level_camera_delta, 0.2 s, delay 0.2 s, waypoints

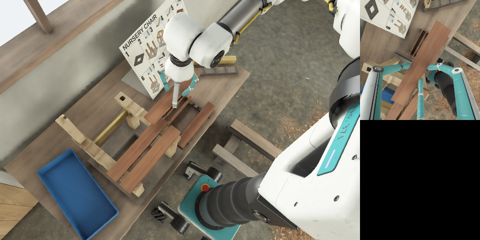R 41 709 399, 0 100 0, 79 0 -61, 48, tips 0 -36 199, 22 16 198, -22 16 198. Base. Camera 966, 7 92 40, 100 -8 0

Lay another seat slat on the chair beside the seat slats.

R412501418500500500485t500513497i501490499m499491499 B500500500
